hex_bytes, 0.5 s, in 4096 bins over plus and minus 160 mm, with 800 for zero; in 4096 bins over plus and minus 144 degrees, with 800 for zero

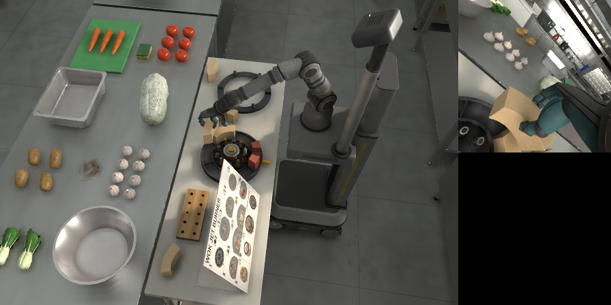R -106 1382 1069, 0 100 1, -96 0 28, 31, tips 13 17 105, 17 61 105, 3 60 106. Base. Camera 1560, -1 83 56, 100 1 0

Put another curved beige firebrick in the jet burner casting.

91F82A9197FD7FE7D0CAE800800800800800800800800800800800800
